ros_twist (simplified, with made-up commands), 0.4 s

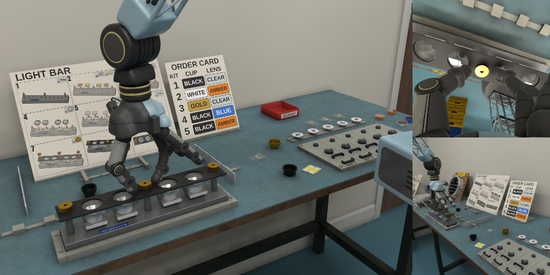R 458 561 907, 0 1 -100, 39 -92 -1, 36, tips 0 -31 176, 30 125 157, 0 29 178, -30 125 157. Base. Camera -289 663 1308, 88 -28 -39, -32 -95 -4

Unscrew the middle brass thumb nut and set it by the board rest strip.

twist: {linear: {x: 0.000, y: 0.000, z: -0.001}, angular: {x: 0.00, y: 0.00, z: -1.85}}
gripper: {position: 0.036}
thumb: {thumb_x: 0.000, thumb_y: 0.000, thumb_z: 0.000}
index: {index_x: 0.000, index_y: 0.000, index_z: 0.000}
middle: {middle_x: 0.000, middle_y: 0.000, middle_z: 0.000}
ring: {ring_x: 0.000, ring_y: 0.000, ring_z: 0.000}
cmd_vel: {linear: {x: 0.000, y: 0.000}, angular: {z: 0.000}}
